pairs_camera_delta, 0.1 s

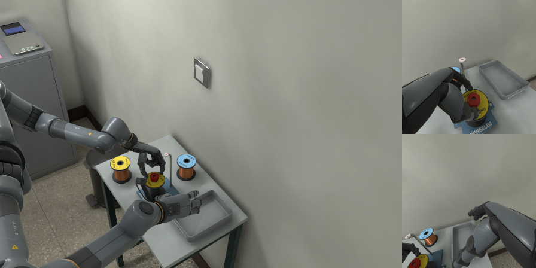R -73 198 1168, -10 3 99, 99 -4 10, 96, tips 17 -13 122, 29 106 123, 6 107 125, -18 107 121. L -178 145 1410, 15 96 24, -85 25 -46, 26, tips 17 -17 123, 26 -75 125, 6 -44 75, -13 -40 67. Camera 1184, 5 -74 -67

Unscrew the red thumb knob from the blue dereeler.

R: position x=+0 y=+0 z=+0 thumb thumb_x=+0 thumb_y=+0 thumb_z=+0 middle middle_x=+0 middle_y=+0 middle_z=+0 ring ring_x=+0 ring_y=+0 ring_z=+0 | L: position x=+1 y=+8 z=+5 rotation rx=+0.0 ry=+0.0 rz=-0.1 grip=-5 thumb thumb_x=+0 thumb_y=-5 thumb_z=+0 index index_x=-1 index_y=+5 index_z=+0 middle middle_x=+0 middle_y=+0 middle_z=-1 ring ring_x=+0 ring_y=+0 ring_z=-1
